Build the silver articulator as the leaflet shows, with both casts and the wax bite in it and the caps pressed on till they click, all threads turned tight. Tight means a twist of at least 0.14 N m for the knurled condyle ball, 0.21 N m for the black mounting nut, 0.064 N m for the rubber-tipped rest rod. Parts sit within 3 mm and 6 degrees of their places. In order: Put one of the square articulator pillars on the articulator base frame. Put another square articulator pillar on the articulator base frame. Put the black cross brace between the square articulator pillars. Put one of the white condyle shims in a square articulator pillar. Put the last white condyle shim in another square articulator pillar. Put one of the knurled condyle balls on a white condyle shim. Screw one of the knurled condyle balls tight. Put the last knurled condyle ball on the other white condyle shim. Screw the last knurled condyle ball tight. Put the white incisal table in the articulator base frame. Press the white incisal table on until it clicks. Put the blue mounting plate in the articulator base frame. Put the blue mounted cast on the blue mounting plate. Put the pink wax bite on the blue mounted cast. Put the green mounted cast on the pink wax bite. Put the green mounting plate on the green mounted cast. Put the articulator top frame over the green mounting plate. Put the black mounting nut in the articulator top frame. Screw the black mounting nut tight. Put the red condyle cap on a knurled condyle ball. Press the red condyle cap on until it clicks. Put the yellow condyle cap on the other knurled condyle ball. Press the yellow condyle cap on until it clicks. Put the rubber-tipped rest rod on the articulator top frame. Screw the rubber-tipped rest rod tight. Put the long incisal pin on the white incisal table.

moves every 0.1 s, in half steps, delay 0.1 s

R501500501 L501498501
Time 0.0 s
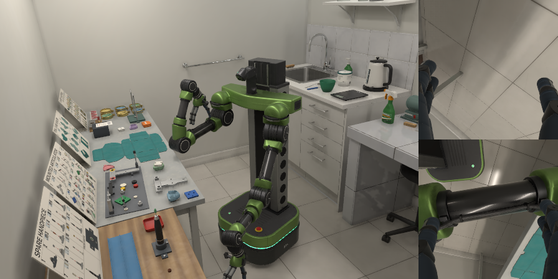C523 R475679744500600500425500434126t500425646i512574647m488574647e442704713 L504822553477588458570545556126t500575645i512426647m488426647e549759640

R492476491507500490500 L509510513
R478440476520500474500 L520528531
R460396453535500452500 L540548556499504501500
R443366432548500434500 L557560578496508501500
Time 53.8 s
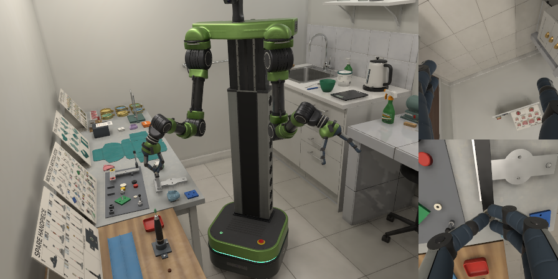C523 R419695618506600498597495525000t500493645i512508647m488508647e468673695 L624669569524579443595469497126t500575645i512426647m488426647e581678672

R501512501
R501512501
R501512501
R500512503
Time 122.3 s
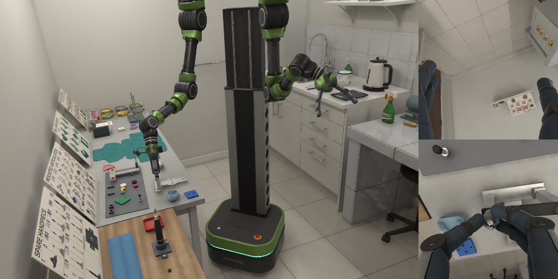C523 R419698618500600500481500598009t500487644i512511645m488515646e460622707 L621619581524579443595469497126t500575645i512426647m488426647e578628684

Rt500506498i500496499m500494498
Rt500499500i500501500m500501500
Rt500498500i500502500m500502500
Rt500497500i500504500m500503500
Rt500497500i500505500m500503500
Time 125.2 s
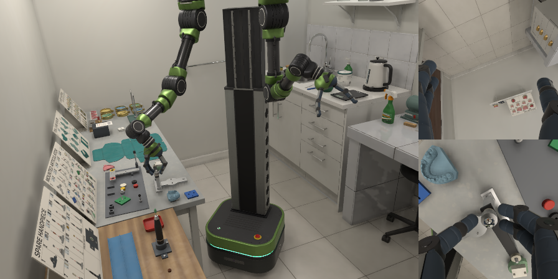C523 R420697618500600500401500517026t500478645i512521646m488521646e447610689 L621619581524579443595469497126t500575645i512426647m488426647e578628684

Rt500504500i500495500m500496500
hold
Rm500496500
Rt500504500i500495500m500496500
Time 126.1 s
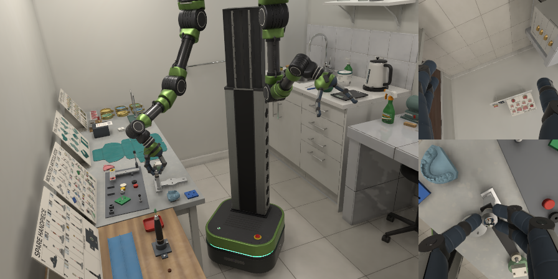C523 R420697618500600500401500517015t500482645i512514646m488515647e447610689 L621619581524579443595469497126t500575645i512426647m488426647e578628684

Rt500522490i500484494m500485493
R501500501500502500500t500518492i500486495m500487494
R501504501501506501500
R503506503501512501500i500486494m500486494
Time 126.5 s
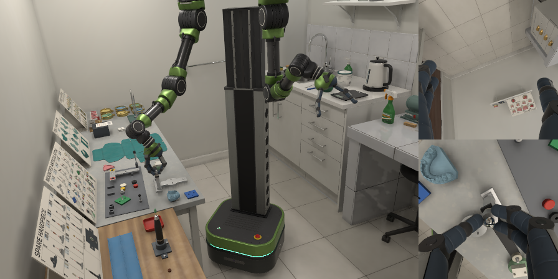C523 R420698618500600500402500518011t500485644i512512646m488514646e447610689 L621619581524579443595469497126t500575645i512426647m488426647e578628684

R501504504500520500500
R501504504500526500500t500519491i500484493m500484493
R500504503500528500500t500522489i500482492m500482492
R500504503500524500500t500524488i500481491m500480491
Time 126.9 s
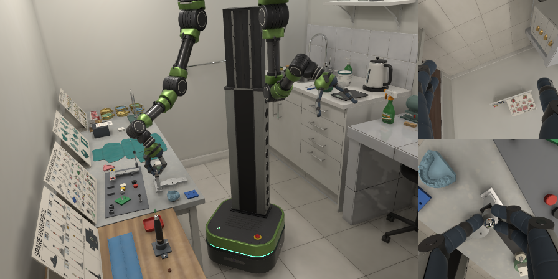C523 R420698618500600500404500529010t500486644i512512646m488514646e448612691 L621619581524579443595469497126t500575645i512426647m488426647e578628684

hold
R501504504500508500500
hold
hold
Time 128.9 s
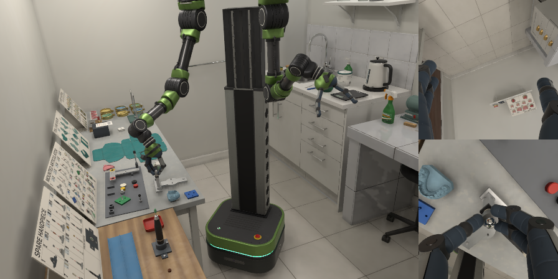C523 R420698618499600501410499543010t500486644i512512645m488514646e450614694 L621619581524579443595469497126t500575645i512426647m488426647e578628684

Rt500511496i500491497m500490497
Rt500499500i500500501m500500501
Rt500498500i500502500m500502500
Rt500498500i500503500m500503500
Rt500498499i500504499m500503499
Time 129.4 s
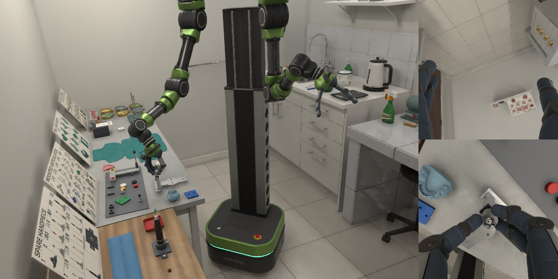C523 R420698618499600501410499544014t500483644i512513646m488516647e450614694 L621619581524579443595469497126t500575645i512426647m488426647e578628684

hold
hold
R501498501t500499500i500502500m500502500
Rt500499501i500504501
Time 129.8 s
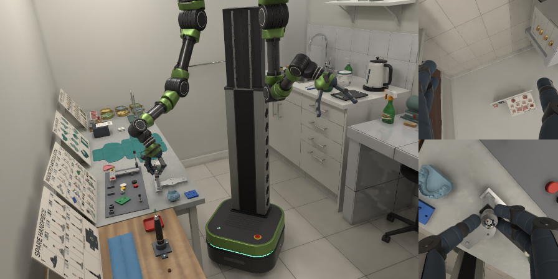C523 R420698618499600501410499544019t500481643i512516645m488518646e450614694 L621619581524579443595469497126t500575645i512426647m488426647e578628684

Rt500498502
Rt500498502i500503501m500501501
Rt500498501
Rm500501500
Ri500501500
hold
R501498504499502499500
hold
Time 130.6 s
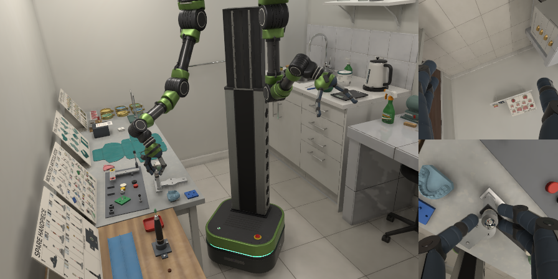C523 R420698618500600501410499544025t500478645i512520646m488520646e450614694 L621619581524579443595469497126t500575645i512426647m488426647e578628684

hold
R500492503500502500500
R500478503
R500458503
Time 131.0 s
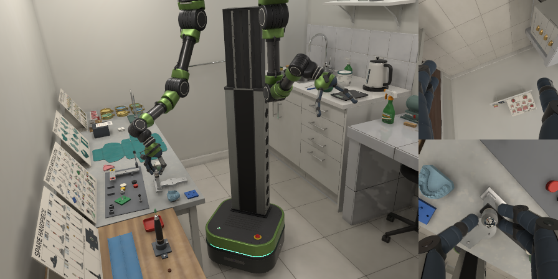C523 R420696618500600500411500545025t500478645i512521646m488520646e450614695 L621619581524579443595469497126t500575645i512426647m488426647e578628684

R503434503
R503420503
R501422501
R500436503
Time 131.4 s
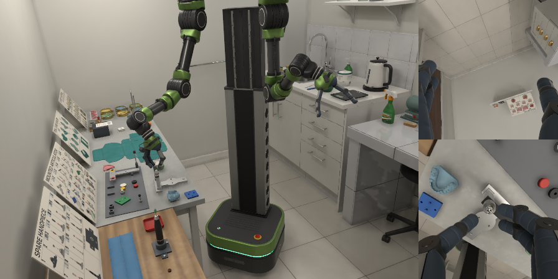C523 R420685618500600500411500545025t500478645i512521646m488520646e452616697 L621619581524579443595469497126t500575645i512426647m488426647e578628684

R500460503
hold
hold
hold
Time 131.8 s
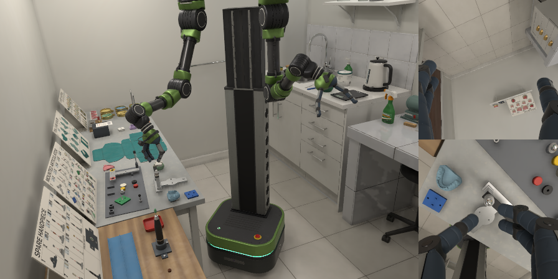C523 R420680618500600500411500545025t500478645i512521646m488520646e452617698 L621619581524579443595469497126t500575645i512426647m488426647e578628684

hold
B504501500
B513503500
B525506500
B536509499
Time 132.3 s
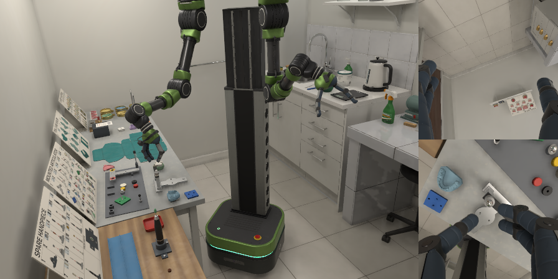C523 R419679616500600500411500545025t500478645i512521646m488520646e451616692 L620618579524579443595470497126t500575645i512426647m488426647e576628678

B544511499
B546511499
B543511500
B536509500
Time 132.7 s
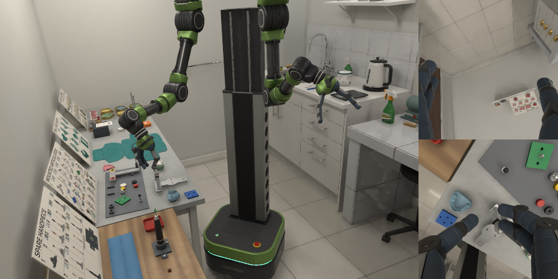C523 R415680595500600501411500545025t500478645i512521646m488520646e447616673 L615619557524579444595469497126t500575645i512426647m488426647e572628659

B526506499
B513503499
hold
hold
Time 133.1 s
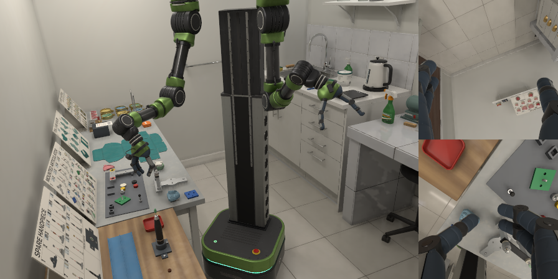C523 R413680586500600501411500546025t500478645i512521646m488520646e446617667 L613619548523579444595469497126t500575645i512426647m488426647e571628652

hold
hold
hold
hold
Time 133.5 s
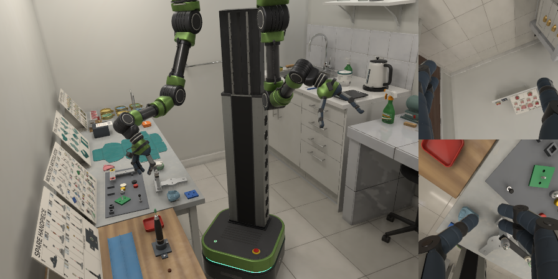C523 R413680588500600500411500546025t500478645i512521646m488520646e445616666 L614618550523579443595469497126t500575645i512426647m488426647e571628652

hold
hold
R500496508499496501500 L501496507
R489498515491480505500
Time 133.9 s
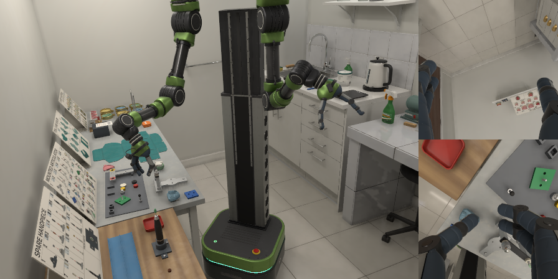C523 R413680587500600501411500545025t500478645i512521646m488520646e446617666 L613619549523579443595469497126t500575645i512426647m488426647e571628652

R476500522485460511500
R465502532478434520500
R456502541473414530500
R453502546474398543500
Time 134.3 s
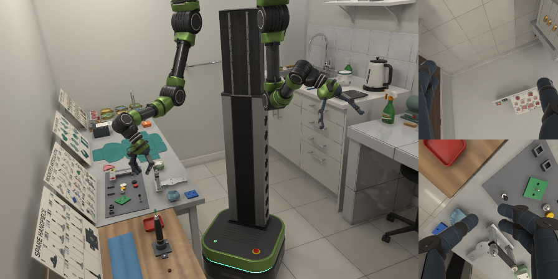C523 R408680590493599490402495521025t500478645i512521646m488520646e446619670 L613619549523579443595469497126t500575645i512426647m488426647e571628652

R451502547478390553500
R453504549489384559500
R453506546500384559500
R453508543517382555500 L501500501
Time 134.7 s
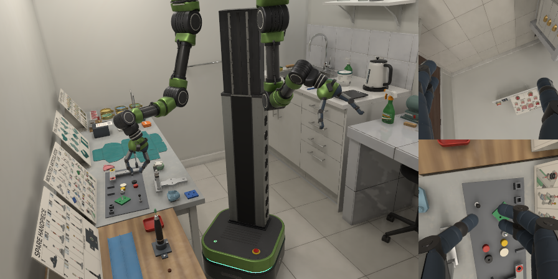C523 R399681598477592468414466462025t500478645i512521646m488521646e450622677 L613619549523579443595469497126t500575645i512426647m488426647e571628652

R452510539533382548500
R452512536547382536500
R453512535557384521500
R456514532562384508500
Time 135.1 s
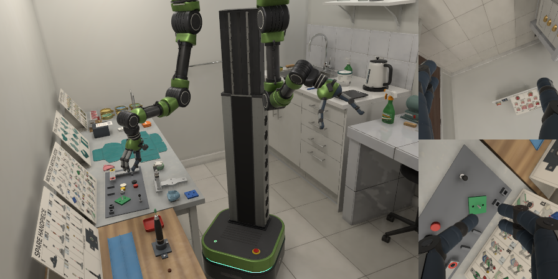C523 R391683604476592468470462413025t500478645i512521646m488521646e450621675 L613619549523579443595469497126t500575645i512426647m488426647e571628652

R456516529562382497500
R456520529554380488500
R456524529547376484500
R458530531533372489500
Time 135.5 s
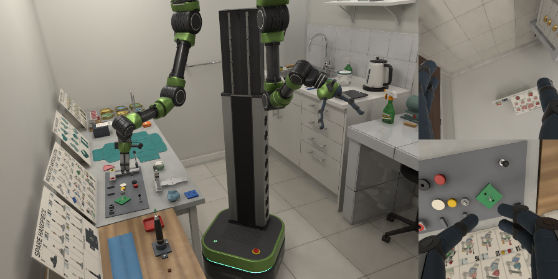C523 R384686609494599490536493407025t500478645i512521646m488521646e444617667 L613619549523579443595469497126t500575645i512426647m488426647e571628652

R460536531519368494500
R465546532507366499500
R465554530500366500500
R469568526497370503500
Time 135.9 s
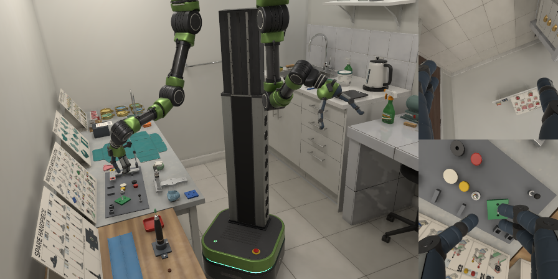C523 R377693615503600501590498457025t500478645i512521646m488521646e446620674 L613619549523579443595469497126t500575645i512426647m488426647e571628652

R472578520496378501500
R482584513496400501500
R490578507494426503500
R496554501494456503500
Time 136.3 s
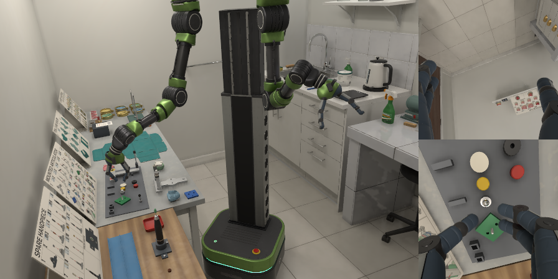C523 R373706618503600502597497523025t500478645i512521646m488521646e446622679 L613619549523579443595469497126t500575645i512426647m488426647e571628652

hold
hold
R501500501
hold
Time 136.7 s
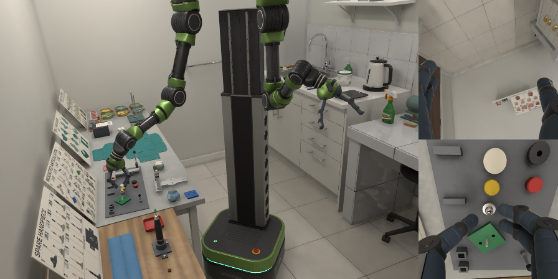C523 R373711618502600500593498536025t500478645i512521646m488521646e446621679 L613619549523579443595469497126t500575645i512426647m488426647e571628652

hold
R501508499500500500500
R501518499
R501538499
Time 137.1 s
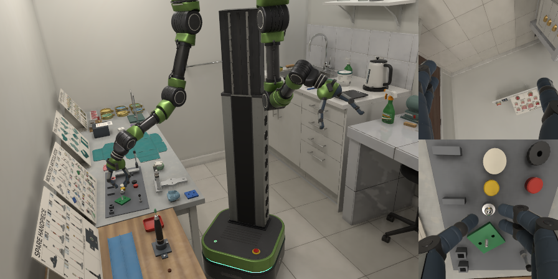C523 R373712618502600500593498536025t500478645i512521646m488521646e445621679 L613619549523579443595469497126t500575645i512426647m488426647e571628652

R501550499
R500544500
R501528501
hold
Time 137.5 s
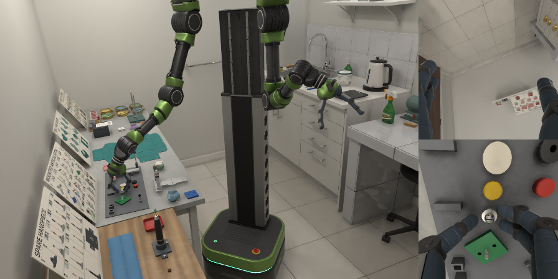C523 R373720617502600500593498536025t500478645i512521646m488521646e441619675 L613619549523579443595469497126t500575645i512426647m488426647e571628652

hold
hold
hold
hold
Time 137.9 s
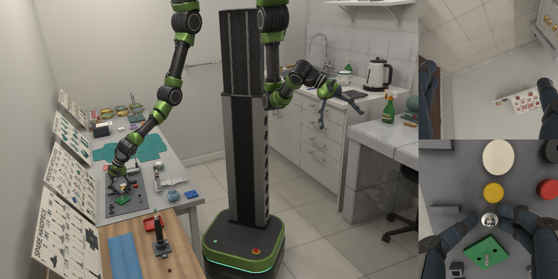C523 R373721618502600500593498536025t500478645i512521646m488521646e441619675 L613619549523579443595469497126t500575645i512426647m488426647e571628652

hold
Rt500505500i500495500m500496500
hold
Rm500496500
Rt500505500i500495500m500496500
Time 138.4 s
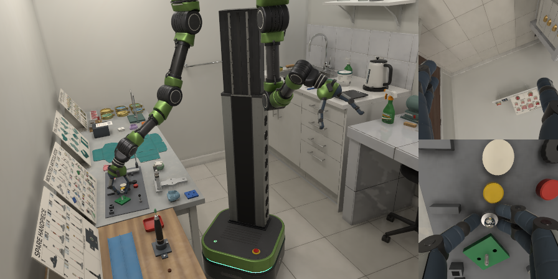C523 R373721618502600500593498536017t500483645i512517646m488517646e441619675 L613619549523579443595469497126t500575645i512426647m488426647e571628652

Rt500505500i500495500m500496500
Rt500499500m500501500
Rt500502499i500499499m500499499
R501500501t500506497i500497498m500496498
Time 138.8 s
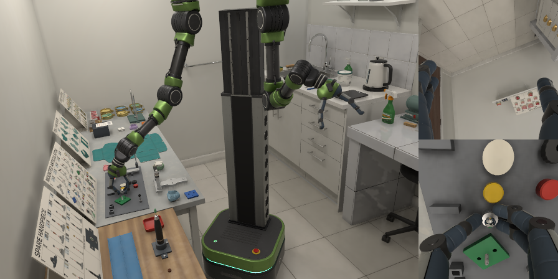C523 R373721618502600500593498536015t500483646i512514647m488517647e441619675 L613619549523579443595469497126t500575645i512426647m488426647e571628652

Rt500510496i500495498m500493498
Rt500506498i500497499m500496499
Rt500506498i500496499m500496499
Ri500495498m500495498
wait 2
R503474500500498500500t500507498m500495499
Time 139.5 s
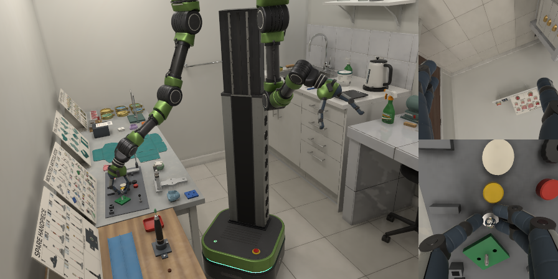C523 R373721618502600500593498536013t500485645i512514646m488516646e441619675 L613619549523579443595469497126t500575645i512426647m488426647e571628652

R507446499500494500500
R520416490500488500500
R538400479500482500500i500494498m500494498
R565396462500476500500t500508497m500493498
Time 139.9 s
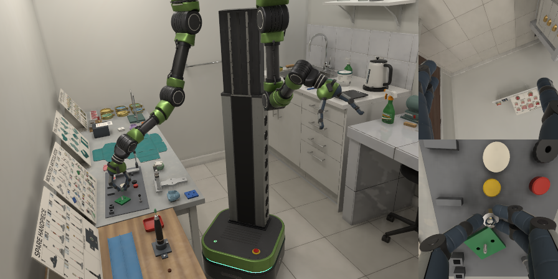C523 R374712616501600500592498540013t500485645i512514646m488516646e448622680 L613619549524579443595469497126t500575645i512426647m488426647e571628652

R586402449500472500500i500493498
R605416437500470500500
R615430430500468500500
R621446427499468499500
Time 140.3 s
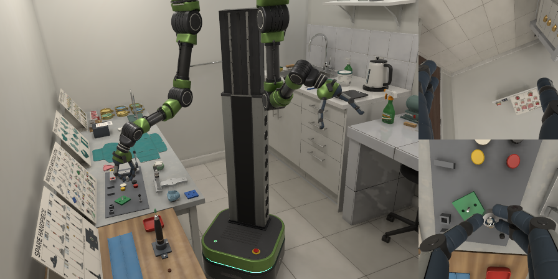C523 R389696608501600501584499554012t500485645i512514646m488516646e456625684 L613619549524579443595469497126t500575645i512426647m488426647e571628652

R624456425499468499500
R625466423499466499500
R627472422500466500500
R625478423500466500500
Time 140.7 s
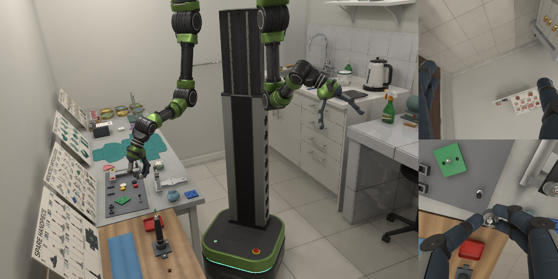C523 R410689594500600501572499569012t500485645i512514646m488516647e461625683 L613619549524579443595469497126t500575645i512426647m488426647e571628652

R619484429499466499500
R602490439499466499500
R579494452499470499500
R548496472499480499500
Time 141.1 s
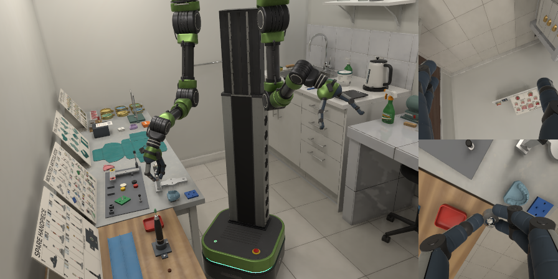C523 R429686583500600501557500582012t500485645i512514646m488516647e464625679 L613619549523579443595469497126t500575645i512426647m488426647e571628652

hold
hold
R501498501
Rm500492497
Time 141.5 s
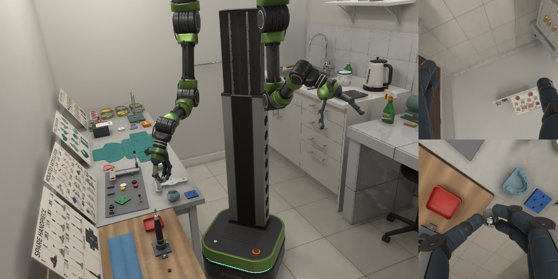C523 R433686580500600500551500586012t500485645i512514646m488516647e464624678 L613619549523579443595469497126t500575645i512426647m488426647e571628652

hold
B499500497
B497499487
B494497472
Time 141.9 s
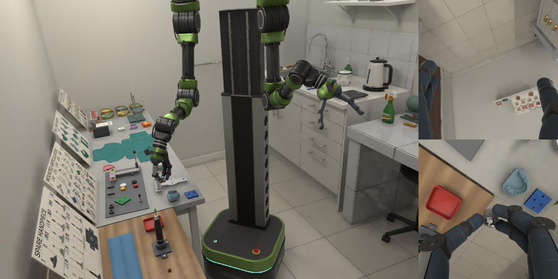C523 R432686582500600500553500585012t500485645i512514646m488515646e464624680 L611619548522579443595470495126t500575645i512426647m488426647e570628652

B491495458
B489494446
B487494437
B485493431
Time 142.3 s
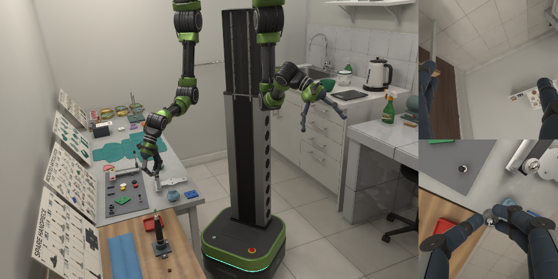C523 R415686604500600500565500576012t500485645i512514646m488515646e462624696 L587619542513579440593469481126t500575645i512426647m488426647e563628651

B484493429
B484493429
B485493432
B487494439
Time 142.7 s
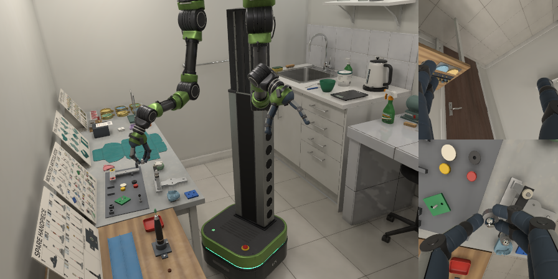C523 R398686638501600500580500560012t500485645i512514646m488515646e464624717 L553619541500579439587469461126t500575645i512426647m488426647e553628653

B490495450
B492496462
B495497475
hold
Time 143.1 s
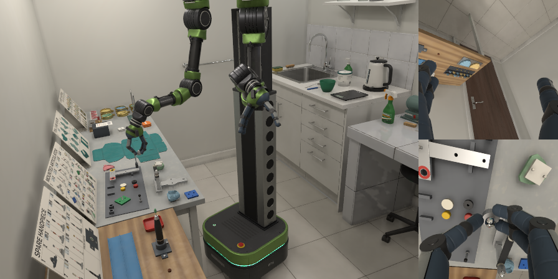C523 R392686658501600500587500550012t500485645i512514646m488515646e466624729 L534619544493579439582469451126t500575645i512426647m488426647e547628654

hold
R501498499501498501500
hold
hold
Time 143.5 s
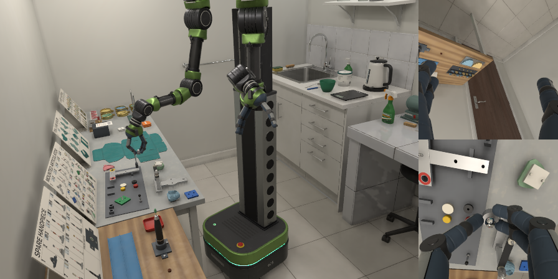C523 R391686658500600500586500550012t500485645i512514646m488515646e466624729 L533619543493579439581469451126t500575645i512426647m488426647e547628654

hold
hold
hold
hold
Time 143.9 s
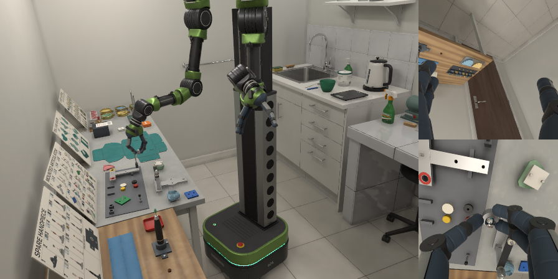C523 R392686658500600500586500551012t500485645i512514646m488515646e467624729 L534619544493579439582469451126t500575645i512426647m488426647e547628654

hold
R519498488500496500500
R541496473500492500500
R566496456500484500500
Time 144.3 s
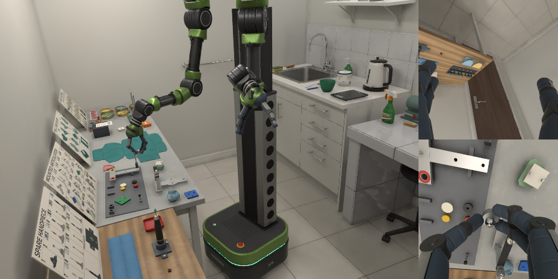C523 R394686656500600500585500552012t500485645i512514646m488515646e467625729 L533619543493579439582469451126t500575645i512426647m488426647e547628654

R582498441501478499500
R593504433501472499500
R595510432500470497500
R577522445500472497500
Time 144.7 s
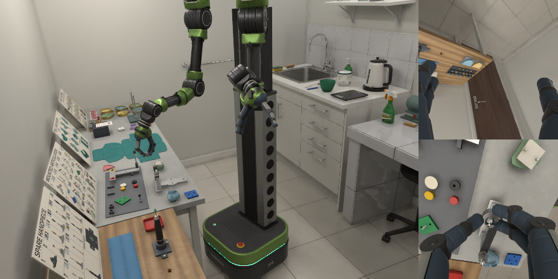C523 R408686646500600501577499564012t500485645i512514646m488515646e470625728 L534619543493579439582469451126t500575645i512426647m488426647e547628654

R554530461500476497500
R529526479
R514514492499492499500
hold
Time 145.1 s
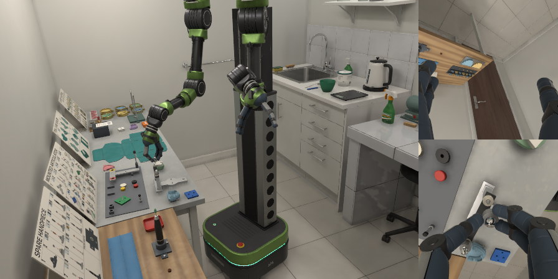C523 R415691640501600502570498572012t500485645i512514646m488515646e471624726 L534619543493579439582469451126t500575645i512426647m488426647e547628654

hold
R500498503
hold
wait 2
R497502506
